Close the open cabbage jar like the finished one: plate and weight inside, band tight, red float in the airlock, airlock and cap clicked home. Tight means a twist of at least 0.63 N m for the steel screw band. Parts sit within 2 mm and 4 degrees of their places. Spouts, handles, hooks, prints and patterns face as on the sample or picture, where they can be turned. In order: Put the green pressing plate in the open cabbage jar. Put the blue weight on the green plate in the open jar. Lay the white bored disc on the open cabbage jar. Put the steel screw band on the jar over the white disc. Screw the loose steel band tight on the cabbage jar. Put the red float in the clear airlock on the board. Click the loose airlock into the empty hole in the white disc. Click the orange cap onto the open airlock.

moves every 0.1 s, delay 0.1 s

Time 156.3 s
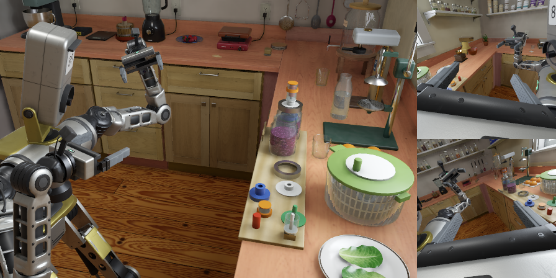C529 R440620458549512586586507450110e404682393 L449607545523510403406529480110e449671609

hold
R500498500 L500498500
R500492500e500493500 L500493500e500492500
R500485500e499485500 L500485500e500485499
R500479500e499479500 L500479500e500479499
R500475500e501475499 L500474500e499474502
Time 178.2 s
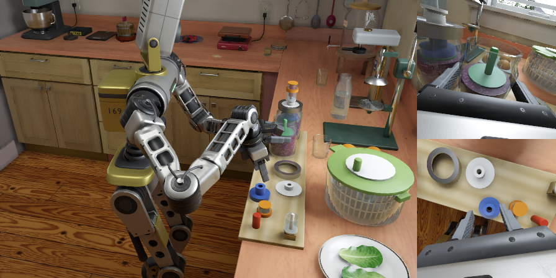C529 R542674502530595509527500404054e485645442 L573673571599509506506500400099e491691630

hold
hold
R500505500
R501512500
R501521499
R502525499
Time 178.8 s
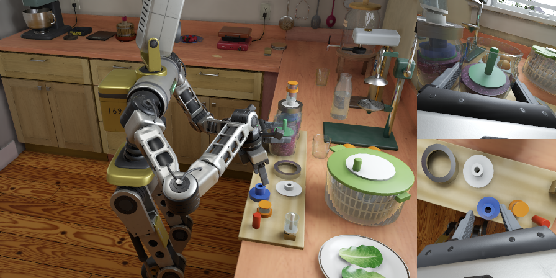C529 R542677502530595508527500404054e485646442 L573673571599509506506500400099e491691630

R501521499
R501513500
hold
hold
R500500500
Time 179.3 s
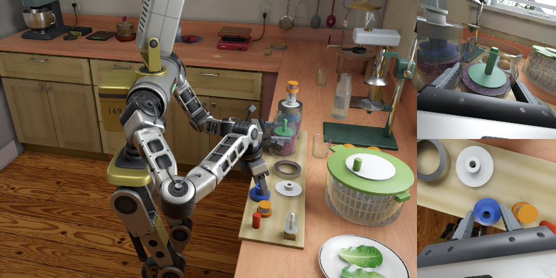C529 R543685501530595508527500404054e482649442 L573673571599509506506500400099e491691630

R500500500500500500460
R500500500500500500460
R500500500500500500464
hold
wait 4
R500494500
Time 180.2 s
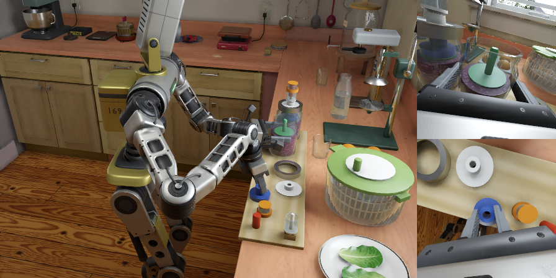C529 R543685501530595508527500404031e482649442 L573673571599509506506500400099e491691630

R500487502500499500500
R504476510500497500500
R509467520500494500500
R514463532500490500500
R517462541500487500500
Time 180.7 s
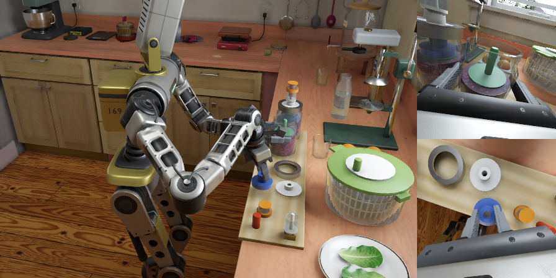C529 R545674507529595510533500406031e489647445 L573673571599509506506500400099e491691630

R518464547500485500500e545479532
R519466548500484500500e541474533
R520467549501483499500e536468534
R521469550501483499500e532469537
R521471551501485499500
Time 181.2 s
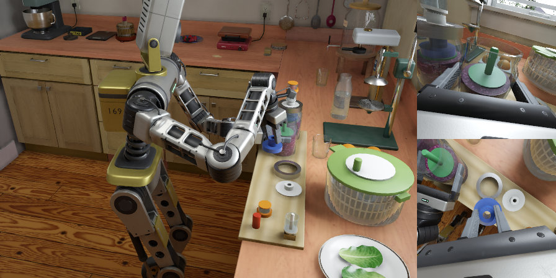C529 R555656533525595518559500419031e511636462 L573673571599509507507500400099e491691630

R520474551500486500500
R519479546500488500500
R516484539500491499500
R511490527501494499500
R507495517
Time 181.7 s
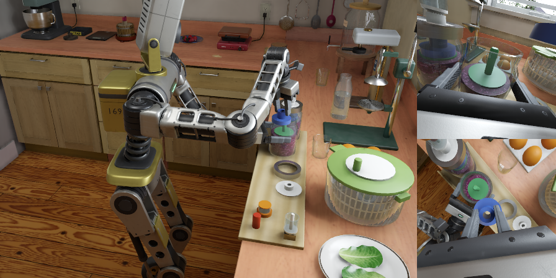C529 R565644557520595523575500434031e523624485 L573673571599509507507500400099e491691630

R504499507
R502500502500500500500
hold
hold
R501499503
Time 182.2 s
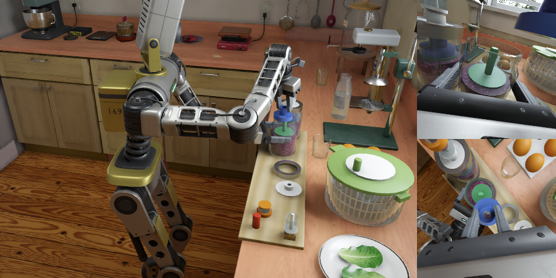C529 R566644560520595523576500435031e524623490 L573673571599509506506500400099e491691630

R503499508
R506499516
R509501522
R509505523
R508508519
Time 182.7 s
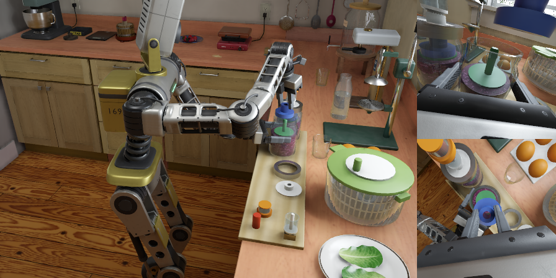C529 R569644567520595523576500435031e525622496 L573673571599509506506500400099e491691630

R505509511
R502509504
R500508500
R500509499
R500511500
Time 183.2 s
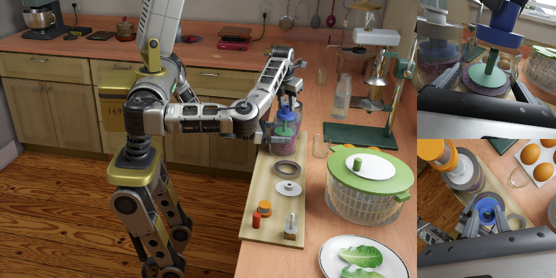C529 R571649571520595523576500435031e526623501 L573673571599509506506500400099e491691630

R500513500
R500516500
R500518499
R500518500
R499517500
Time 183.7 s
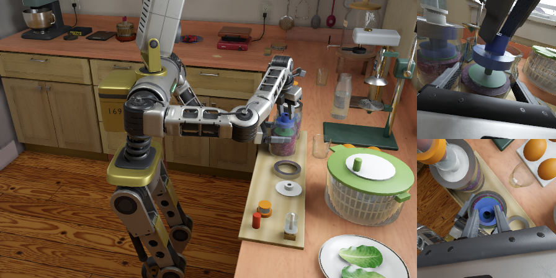C529 R571658571520595523576500435031e525628499 L573673571599509506506500400099e491691630

R499513500
R500509500
hold
hold
hold
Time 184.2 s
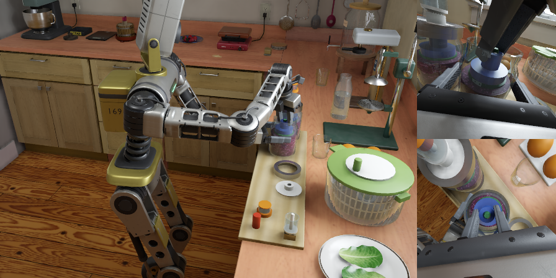C529 R571663571520595523576500435031e525631499 L573673571599509506506500400099e491691630

R500501500
R501503500500500500510
R501502500500500500506
R500501500
hold
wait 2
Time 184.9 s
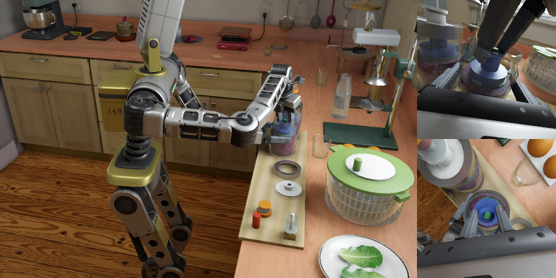C529 R571664571520595523576500435037e525631499 L573673571599509506506500400099e491691630

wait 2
R500494500
R500487500
R500478500
R500473497
R499475488501503499500
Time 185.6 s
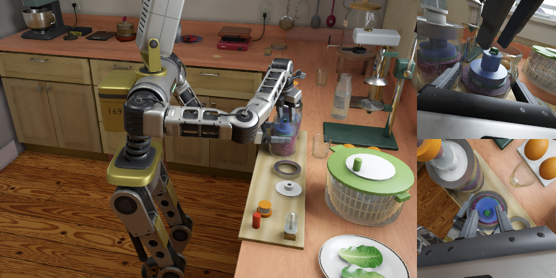C529 R571657571520595524576500435037e525629499 L573673571599509506506500400099e491691630

R498483477502505498500
R498494463504508497500
R497506452504510496515e487519451
R497515445505512495500
R496520444505514494500
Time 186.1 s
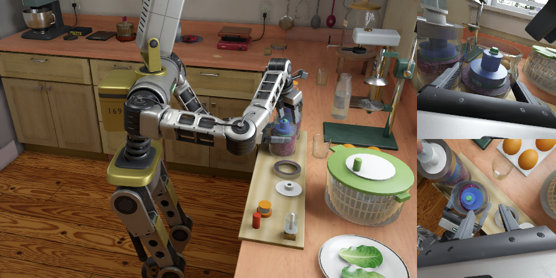C529 R570653553529592526567500425052e523629484 L573673571599509506506500400099e491691630

R496523444505515493500
R497525445504514493500
R497528446504514493500
R497530449504513494500
R497529456503511495500
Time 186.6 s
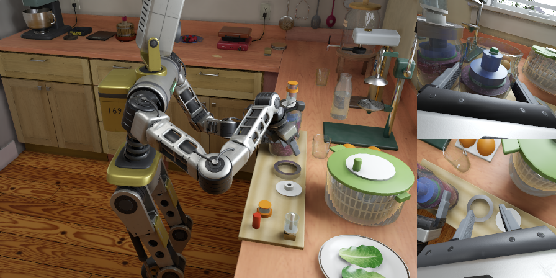C529 R568666524547585524545500410052e505641457 L573673571599509506506500400099e491691630

R498526464501508496500
R499521477500505497500
R499515488500503498500
R500508496
hold
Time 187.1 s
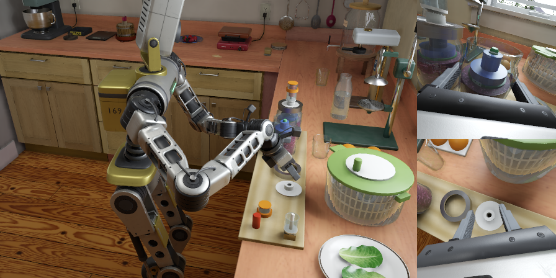C529 R568677510555581520534500406052e491646446 L573673571599509506506500400099e491691630

hold
hold
R500506500
R500512500
R500520500
R500524501
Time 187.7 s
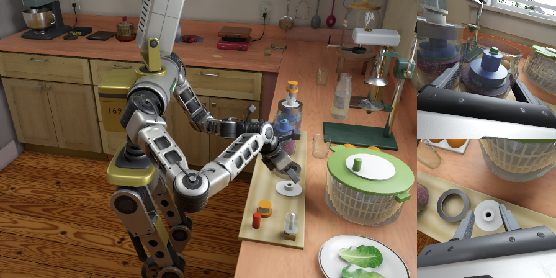C529 R568680510554582520534500406052e490647446 L573673571599509506506500400099e491691630

R500521500
R500513500
R500506500
hold
hold
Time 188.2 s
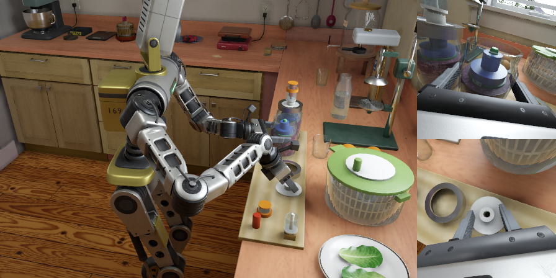C529 R568689510554582520534500406052e489650447 L573673571599509506506500400099e491691630

R500500500500500500460
R500500500500500500460
R500500500500500500463
hold
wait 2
R500494500
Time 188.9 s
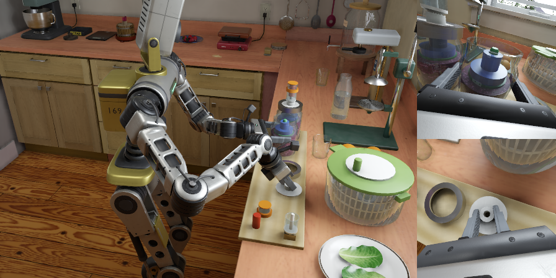C529 R568689510554582520534500406029e489650447 L573673571599509506506500400099e491691630

R500487501500499500500
R500476505500497500500
R500467512500494500500
R501459524500490500500
R502456533500487500500
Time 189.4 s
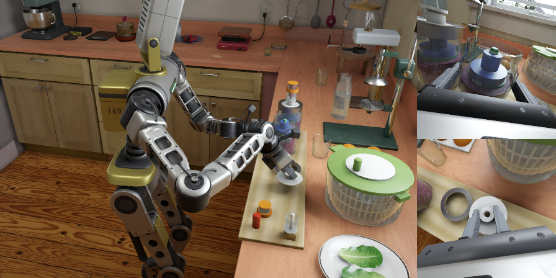C529 R568677514553582523540500408029e492647447 L573673571599509506506500400099e491691630

R502456540500485500500
R502458544500484500500e531482522
R502462546500485500500
R502465547501486500500
R502472543501488500500
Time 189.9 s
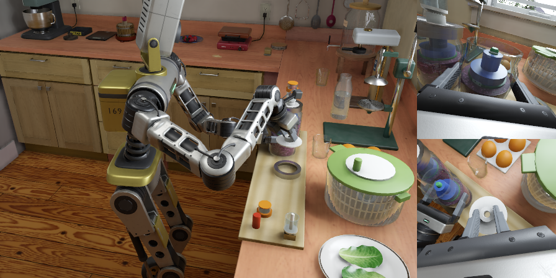C529 R568655536545582536564500423029e507639458 L573673571599509506506500400099e491691630

R502480537500491500500
R502488527500495500500
R501494517500497500500
R500498507
hold
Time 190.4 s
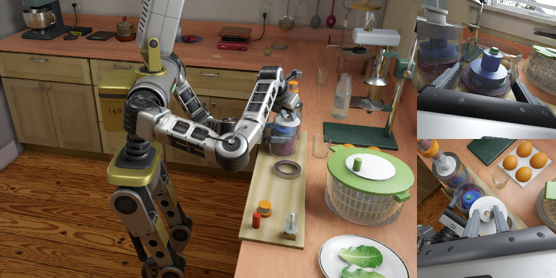C529 R569647552539582542573500431029e517634471 L573673571599509506506500400099e491691630

hold
R501500505
R502500513499500501500
R504501526498500502500
R504501535498500502500
R504503538497500502500
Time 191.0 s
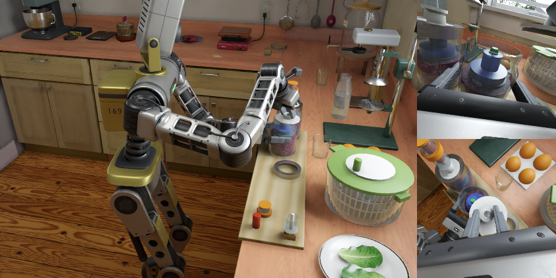C529 R570647557538583541573500431029e520632476 L573673571599509506507500400099e491691630

R504505534497500502500
R503509522
R501512509
R500511502
R500507500
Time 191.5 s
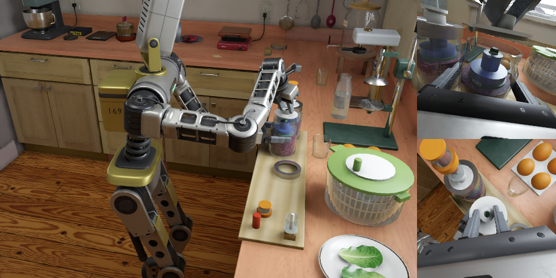C529 R571651571536585538573500431029e524631490 L573673571599509506506500400099e491691630

R500505500
R500505500
R501504501
hold
R501501500503500498500
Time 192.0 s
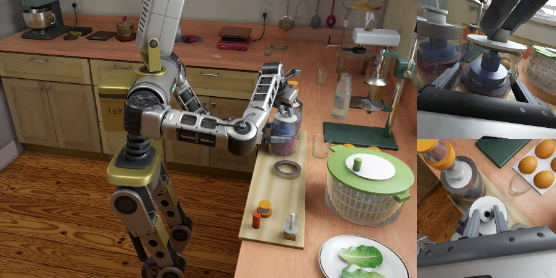C529 R572654572536585538573500431029e524632489 L573673571599509506506500400099e491691630

R500502500505500495500
R500501499504500496500
hold
hold
hold
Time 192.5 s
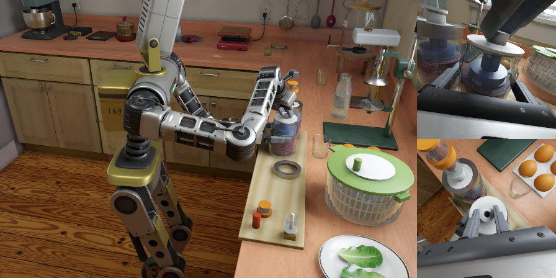C529 R571655572540582542573500431029e523635486 L573673571599509506506500400099e491691630

R500500500
R500501500500500500520
hold
hold
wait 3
R500495500
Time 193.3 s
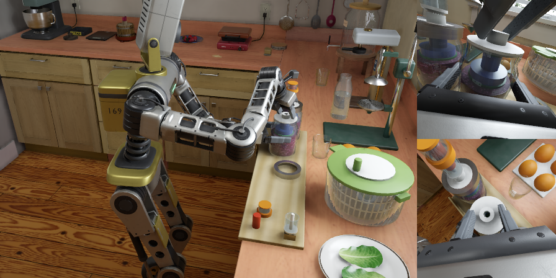C529 R571655572540582542573500431049e523635486 L573673571599508506506500400099e491691630

R499489499
R497485495498498502500
R496487488495497504500
R495493480493495506500
R495501472492494507500
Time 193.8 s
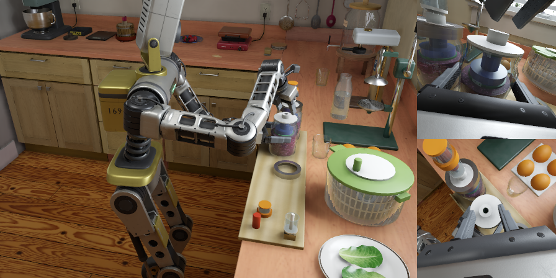C529 R570649568535585539575500434049e523631486 L573673571599508506506500400099e491691630

R497511464489492509500
R499519459487491510540
R500525458486490510540
R501529459486490510540
R501534463485490509523
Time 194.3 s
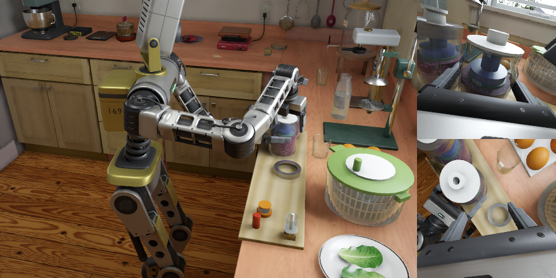C529 R569658548515596523585500447097e521629481 L573673571599508506506500400099e491691630

R500538467485491508500
R499540478487492507500
R499537488490494505500
R499528496493496503500
R500517498
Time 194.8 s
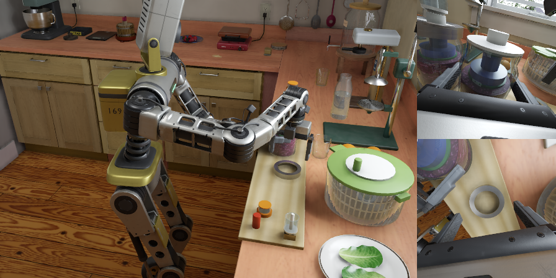C529 R569678536500600502591500459110e521633481 L573673571599508506506500400099e491691630

R500507500
R500502500500500500500
hold
hold
R500505500
R500512500
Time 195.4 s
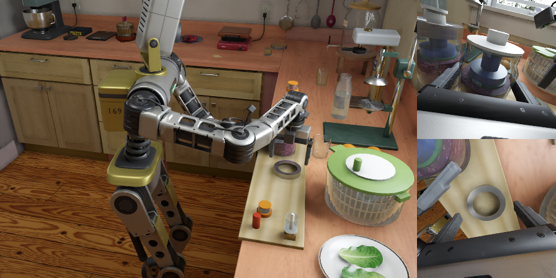C529 R569681535500600500592500460110e521635482 L573673571599508506506500400099e491691630

R500521500
R500525500
R500521500
R500513500
hold
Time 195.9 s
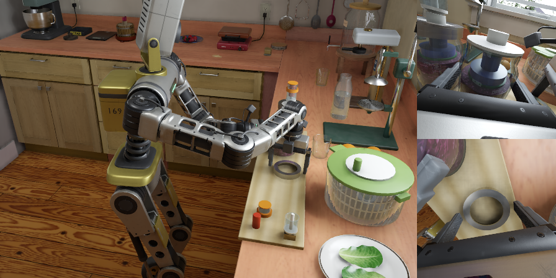C529 R569690536500600500592500460110e521639482 L573673571599508506506500400099e491691630

hold
hold
R500500500500500500460
R500500500500500500460
R500500500500500500460
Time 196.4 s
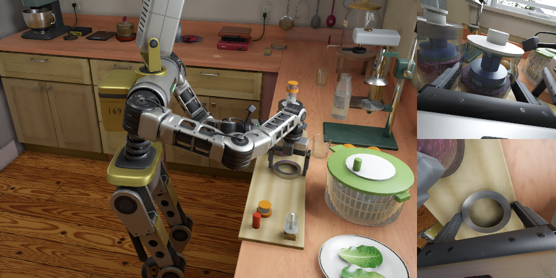C529 R569692536500600500592500460095e520640482 L573673571599508506506500400099e491691630

R500500500500500500490
R500500500500500500490
R500500500500500500490
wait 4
R500493500500499500500
R500485500500496500500
R501471499500486500500
R501459499500475500500
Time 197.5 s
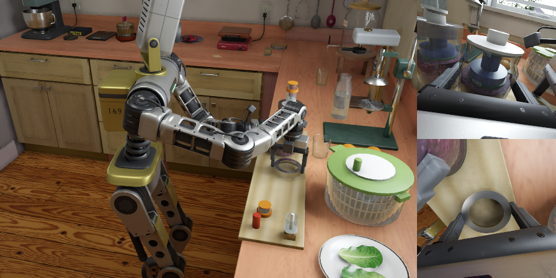C529 R569689536500600500593500463093e521638482 L573673571599508506506500400099e491691630

R501452502500465500500
R500451506499459500500
R500453513500457500500e505469513 Le500500501
R500457519500457500500e505468518
R500462524500456500500e503467521
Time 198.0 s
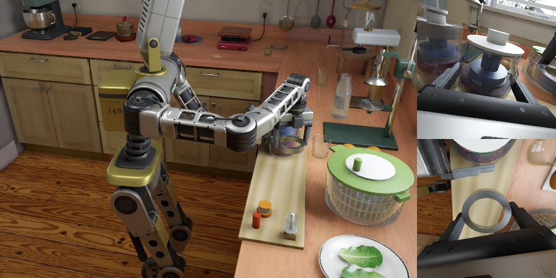C529 R570665538500600500597500525093e523625485 L573673571599508506506500400099e491691630

R500466528500456500500e503470527
R501472535500457500500
R501480542500457500500
R502489546500461500500
R502495544500468499500
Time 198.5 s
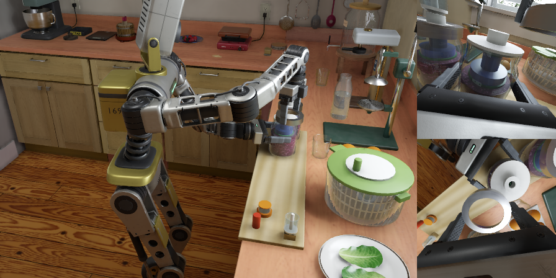C529 R570648555500600500549500587093e524611502 L573673571599508506506500400099e491691630

R501498533500478499500
R501499521500487499500
R501500509
R500500503
R500500500500500500500
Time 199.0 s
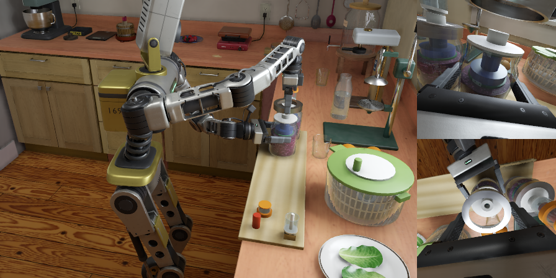C529 R570647570500600500515500599093e523609518 L573673571599508506506500400099e491691630

hold
hold
R500506501
R500513501
R500519500
R500521500
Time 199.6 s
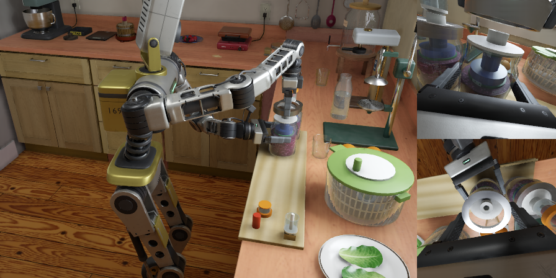C529 R570651571500600500515500599093e523610518 L573673571599508506506500400099e491691630

R500517500
R500512500
R500509500
R500508500
R500505500
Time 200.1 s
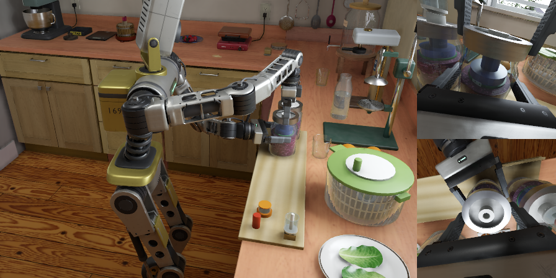C529 R570658571500600500515500599093e524615516 L573673571599508506506500400099e491691630

hold
hold
R501503500500514500500
R501503500500531500500
R501503500500546500500
R501503500500555500500
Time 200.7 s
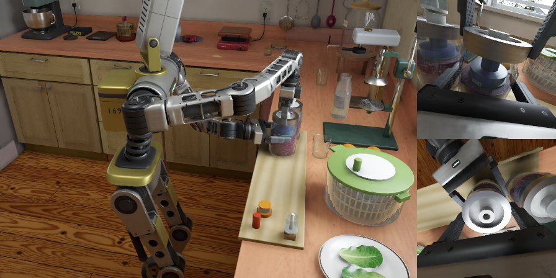C529 R570658571500600500535500594093e524615516 L573673571599508506506500400099e491691630

R501503500500559500500
R501503500500561500500
R501503500500561500500
R501503500500561500500
R500503500500561500500
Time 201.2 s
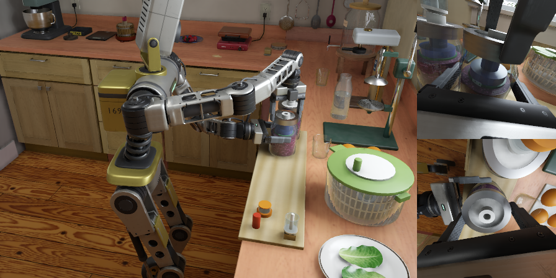C529 R570659571500600500599500516093e524615516 L573673571599508506506500400099e491691630

R500503500500561500500
R500502500500560500500
R500502500500560500500
R500502500500561500500
R500502500500561500500
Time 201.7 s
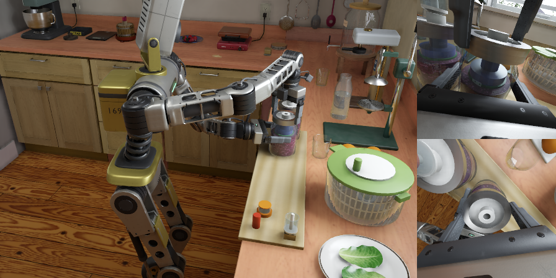C529 R570659571500600500558500419093e524615516 L573673571599508506506500400099e491691630

R500502500500561500500
R500502500500561500500
R500502500500560500500
R500502500500559500500
R500502500500551500500e501503501
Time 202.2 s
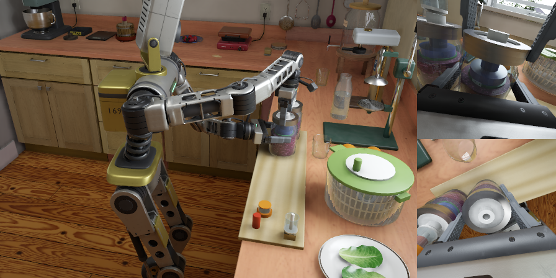C529 R570659570500600500454500411093e524615516 L573673571599508506506500400099e491691630

R500501500500540500500
R500501500500523500500
R500501500500508500517
hold
hold
